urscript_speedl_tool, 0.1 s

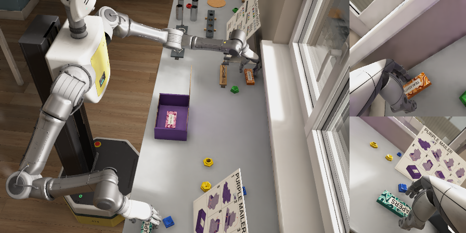R -93 1216 560, 5 100 0, 100 -5 -6, 64, tips 12 11 134, 25 91 135, 7 91 136, -11 91 131. L 444 1227 1458, -7 100 0, -100 -7 1, 61, tips 12 -12 134, 24 -89 135, 6 -89 136, -11 -90 131. Base. Camera 2056, 1 74 67, 100 -2 0

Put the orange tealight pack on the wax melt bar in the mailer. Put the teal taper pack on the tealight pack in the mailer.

speedl(in_tool([0.003, 0.015, 0.109, 0.00, 0.00, 0.00]), a=5) # right
rq_move(122) # right
set_thumb([0.000, 0.000, 0.000]) # right
set_index([0.000, 0.000, 0.000]) # right
set_middle([0.000, 0.000, 0.000]) # right
set_ring([0.000, 0.000, 0.000]) # right
speedl(in_tool([0.008, -0.041, 0.065, -0.01, -0.01, 0.09]), a=5) # left
rq_move(115) # left
set_thumb([0.012, -0.033, 0.000]) # left
set_index([0.000, 0.032, 0.000]) # left
set_middle([0.000, 0.041, 0.000]) # left
set_ring([0.000, 0.028, 0.000]) # left
set_base([0.000, 0.000, 0.00])
